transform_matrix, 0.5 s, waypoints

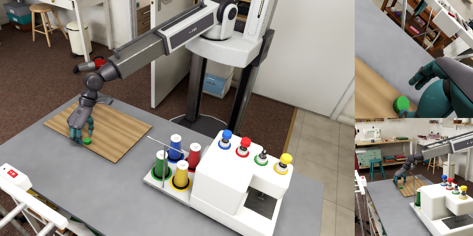R 791 -161 50, 1 0 -100, 99 14 1, 46, tips 15 17 122, 24 78 123, 7 78 123, -9 32 78, -18 32 71. Base. Camera 1201 523 798, -65 -39 -65, -56 82 6
matrix: -0.136 0.991 0.009 0.791 0.991 0.136 0.000 -0.161 -0.002 0.009 -1.000 0.050; gripper: 0.046; thumb: 0.015 0.017 0.122; index: 0.024 0.078 0.123; middle: 0.007 0.078 0.123; ring: -0.009 0.032 0.078; little: -0.018 0.032 0.071
base: 0.000 0.000 0.000

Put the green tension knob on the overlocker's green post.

matrix: -0.121 0.993 0.010 0.786 0.993 0.121 0.002 -0.162 0.001 0.010 -1.000 0.032; gripper: 0.047; thumb: 0.014 0.017 0.122; middle: 0.007 0.077 0.123; ring: -0.009 0.031 0.077
